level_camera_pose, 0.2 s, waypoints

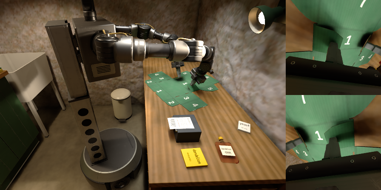R 350 560 954, -18 91 38, 39 42 -82, 0. L 284 560 1091, 18 91 -38, 39 -42 -82, 0. Base. Camera 598, -1 56 83, 100 2 0
R587640489482591538539542418000 L571640523518591462539458418000 B500500500

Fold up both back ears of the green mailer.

R587643490482591538539542418000 L572643521518591462539458418000
